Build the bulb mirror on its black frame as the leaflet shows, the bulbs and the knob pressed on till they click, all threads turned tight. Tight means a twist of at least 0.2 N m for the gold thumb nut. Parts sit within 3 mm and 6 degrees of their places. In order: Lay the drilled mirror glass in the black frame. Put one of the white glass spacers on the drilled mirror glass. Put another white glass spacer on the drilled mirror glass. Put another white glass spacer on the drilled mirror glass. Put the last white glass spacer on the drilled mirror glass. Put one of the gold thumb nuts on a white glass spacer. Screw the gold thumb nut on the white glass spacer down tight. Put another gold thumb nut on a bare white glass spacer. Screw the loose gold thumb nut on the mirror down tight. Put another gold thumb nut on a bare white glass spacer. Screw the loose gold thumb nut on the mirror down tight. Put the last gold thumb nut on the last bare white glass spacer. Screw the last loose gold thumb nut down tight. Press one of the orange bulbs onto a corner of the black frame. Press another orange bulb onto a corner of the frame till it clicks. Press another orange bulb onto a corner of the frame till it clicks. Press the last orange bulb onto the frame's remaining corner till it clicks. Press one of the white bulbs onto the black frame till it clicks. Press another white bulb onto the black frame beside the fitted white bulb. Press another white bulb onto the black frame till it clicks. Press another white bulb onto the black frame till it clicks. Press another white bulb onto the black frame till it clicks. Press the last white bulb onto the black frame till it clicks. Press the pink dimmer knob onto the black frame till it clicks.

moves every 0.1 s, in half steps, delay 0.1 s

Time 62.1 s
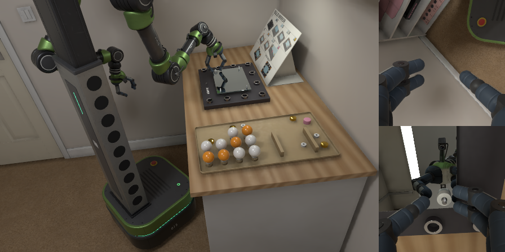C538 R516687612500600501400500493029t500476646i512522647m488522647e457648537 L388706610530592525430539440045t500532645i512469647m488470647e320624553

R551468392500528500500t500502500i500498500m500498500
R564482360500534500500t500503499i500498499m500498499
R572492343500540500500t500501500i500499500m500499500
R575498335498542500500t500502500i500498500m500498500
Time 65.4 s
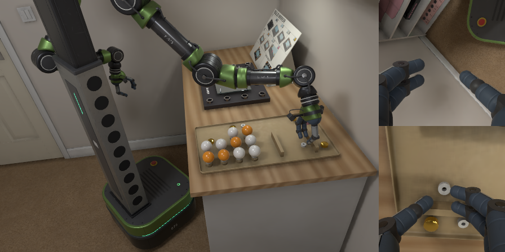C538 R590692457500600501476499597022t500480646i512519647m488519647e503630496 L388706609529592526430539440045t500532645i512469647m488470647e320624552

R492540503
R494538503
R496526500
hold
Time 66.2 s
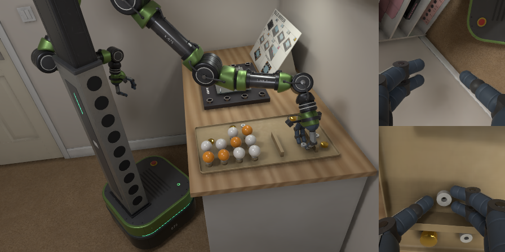C538 R589698457500600500476500597020t500481646i512518647m488518647e503630497 L388706609529592526430539440045t500532645i512469647m488470647e320624553

Rt500506499i500493499m500494499
Rt500507499i500493499m500494499
Rt500502499i500499499
Rt500503499i500498499m500499500
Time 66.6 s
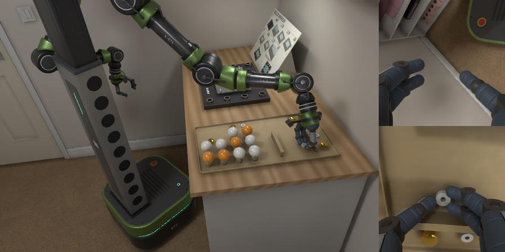C538 R590698456500600500476500597011t500485646i512513647m488512647e503630496 L388706609529592526430539440045t500532645i512469647m488470647e320624553

Rt500505498i500497498
hold
Rm500499499
hold
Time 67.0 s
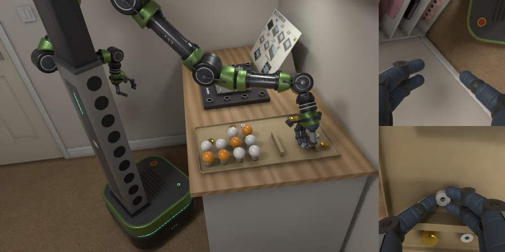C538 R590699456500600500476500597011t500485646i512513647m488512647e503630497 L388706609529592526430539440045t500532645i512469647m488470647e320624553

hold
R498500502
R498498502
hold
hold
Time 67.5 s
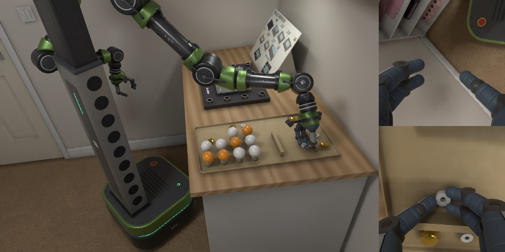C538 R590699457500600500476500597011t500485646i512513647m488512646e503630497 L388706609529592526430539440045t500532645i512469647m488470647e320624553

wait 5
R496498502
hold
hold
hold
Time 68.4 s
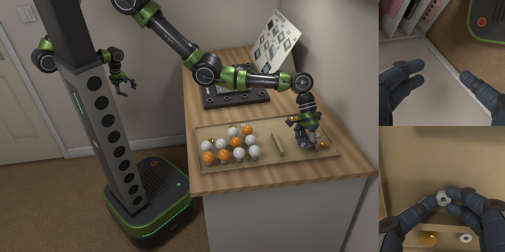C538 R589699457500600500476500597011t500485646i512514647m488512646e503630497 L388706609529592526430539440045t500532645i512469647m488470647e320624552

R498466500
R496434504
R492406519500496500500
R483398544500490500500
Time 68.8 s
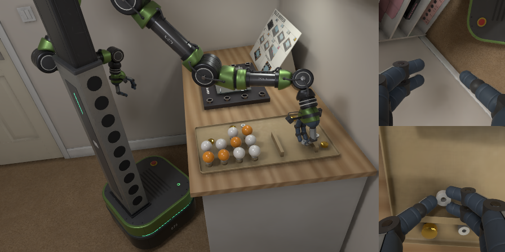C538 R589691458500600500476500597011t500485646i512514647m488512646e501631497 L388706609529592526430539440045t500532645i512469647m488470647e320624552

R467414584500482500500
R452436620500474500500
R441462649500468500500
R437480664502464502500
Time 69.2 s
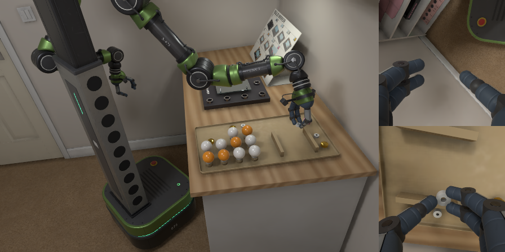C538 R585680470500600499466501594010t500485646i512514647m488512646e496636502 L388706609529592526430539440045t500532645i512469647m488470647e320624552

R434492672502464502500
R432496676502462502500
R430498676500462502500
R431498678500462500500
